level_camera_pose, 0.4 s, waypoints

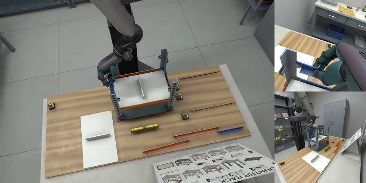R -162 742 444, -2 92 -39, -99 -8 -12, 1, tips 15 37 124, 24 53 125, 6 54 125, -10 43 56, -22 42 51. Base. Camera 992, -5 88 47, 100 5 0
R459686361498592461401492488001t500500500i500500500m500500500r500500500l500500500 B500500500

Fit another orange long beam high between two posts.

R459686361498592461401492488014t500494500i500507500m500507500r500498506l500498505
